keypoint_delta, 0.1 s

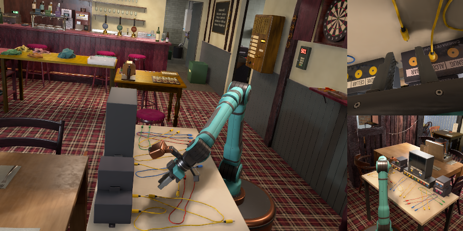R 28 695 1121, -62 79 -1, 2 0 -100, 31. Camera 767, 4 32 95, 99 -12 0

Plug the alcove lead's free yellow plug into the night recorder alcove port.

R501500496501501500501501500
